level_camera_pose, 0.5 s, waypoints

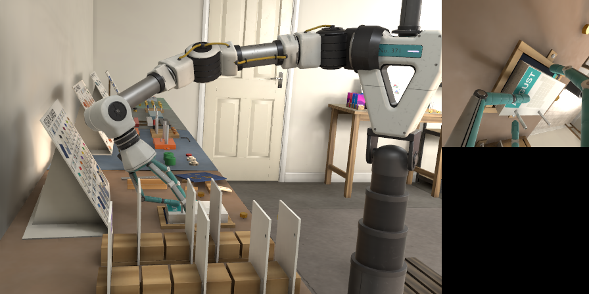R -102 400 1146, 52 85 11, 83 -53 16, 108, tips 0 23 184, 69 39 200, -68 39 200. Base. Camera 1222, 1 19 98, 100 -6 0
R474600537552585511583447516108t500500500i500500500m500500500 B500500500

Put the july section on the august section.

R486561523500600500598500518108m499500500
